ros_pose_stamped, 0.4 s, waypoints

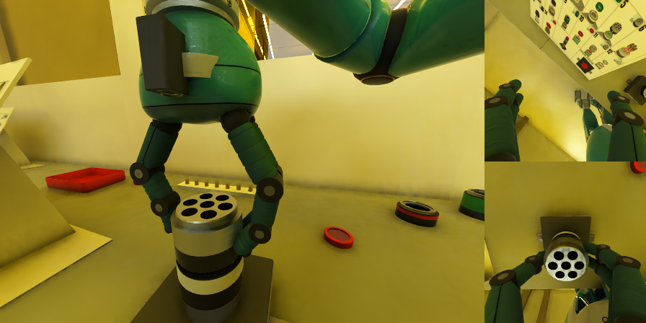R 321 -62 108, 0 -1 -100, -60 -80 0, 52, tips 0 -35 145, 12 35 146, -12 35 146. L 361 329 308, 24 0 -97, 0 -100 0, 126, tips 0 75 145, 12 -74 147, -12 -74 147. Base. Camera 191 -38 193, 89 -39 -22, -40 -91 0
right_pose: {position: {x: 0.3211, y: -0.0617, z: 0.1083}, orientation: {x: 0.948, y: -0.317, z: 0.002, w: 0.003}}
right_gripper: {position: 0.0523}
right_thumb: {thumb_x: 0.0000, thumb_y: -0.0347, thumb_z: 0.1451}
right_index: {index_x: 0.0115, index_y: 0.0345, index_z: 0.1463}
right_middle: {middle_x: -0.0115, middle_y: 0.0349, middle_z: 0.1464}
left_pose: {position: {x: 0.3614, y: 0.3286, z: 0.3077}, orientation: {x: -0.993, y: 0.002, z: -0.119, w: 0.001}}
left_gripper: {position: 0.1261}
left_thumb: {thumb_x: 0.0000, thumb_y: 0.0751, thumb_z: 0.1454}
left_index: {index_x: 0.0115, index_y: -0.0741, index_z: 0.1465}
left_middle: {middle_x: -0.0115, middle_y: -0.0741, middle_z: 0.1465}
base: {forward: 0.0000, left: 0.0000, turn_left: 0.000}

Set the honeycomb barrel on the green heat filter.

right_pose: {position: {x: 0.3210, y: -0.0611, z: 0.1060}, orientation: {x: 0.932, y: -0.362, z: 0.003, w: 0.002}}
right_gripper: {position: 0.0374}
right_thumb: {thumb_x: 0.0000, thumb_y: -0.0183, thumb_z: 0.1412}
right_index: {index_x: 0.0115, index_y: 0.0208, index_z: 0.1435}
right_middle: {middle_x: -0.0115, middle_y: 0.0211, middle_z: 0.1439}
left_pose: {position: {x: 0.3615, y: 0.3286, z: 0.3078}, orientation: {x: -0.993, y: 0.002, z: -0.119, w: 0.001}}
base: {forward: 0.0000, left: 0.0002, turn_left: 0.000}
